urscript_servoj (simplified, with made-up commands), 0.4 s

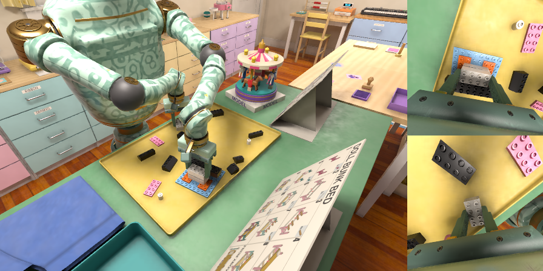R joints 78 -15 -112 97 95 -91 -1, 232 124 27, -1 0 -100, -54 -84 0, 31. L joints 82 -3 -94 58 106 -94 14, 520 -44 62, 0 0 -100, -98 -21 0, 63. Torso joints 304. Base. Camera 883 -386 598, -55 56 -62, 72 69 -1
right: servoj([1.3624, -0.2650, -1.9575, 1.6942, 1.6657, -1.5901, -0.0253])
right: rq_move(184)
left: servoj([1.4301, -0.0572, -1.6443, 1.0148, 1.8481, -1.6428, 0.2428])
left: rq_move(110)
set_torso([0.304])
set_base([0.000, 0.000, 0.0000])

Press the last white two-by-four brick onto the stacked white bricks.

right: servoj([1.3631, -0.2635, -1.9564, 1.6935, 1.6672, -1.5900, -0.0280])
right: rq_move(207)
left: servoj([1.4018, -0.0746, -1.6468, 0.9676, 1.8204, -1.6163, 0.2077])
left: rq_move(133)
set_base([0.000, 0.000, -0.0001])
